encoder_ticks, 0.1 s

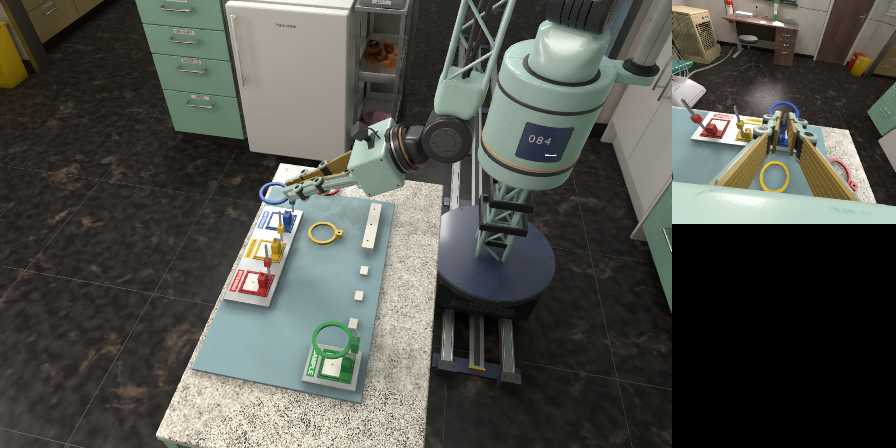R joints 27 46 123 69 -53 -12, 593 -576 137, 0 -84 -54, -100 -1 0, 13. Torso joints 190. Base. Camera 1276 -342 788, -67 -15 -73, -21 98 0
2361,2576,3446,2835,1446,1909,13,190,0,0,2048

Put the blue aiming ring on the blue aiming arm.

2362,2576,3449,2828,1446,1912,30,190,0,0,2048
